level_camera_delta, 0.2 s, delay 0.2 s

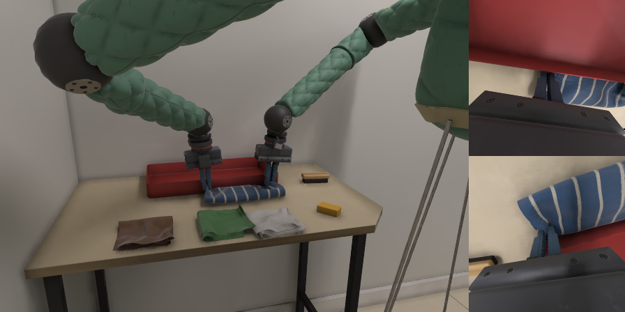R 116 382 1018, -10 99 -2, -97 -10 -21, 7. L -88 382 975, 10 99 2, 97 -10 22, 4. Base. Camera 417, 0 28 96, 100 0 0

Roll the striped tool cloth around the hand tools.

R500495500 L499495500500500500496 B500500500
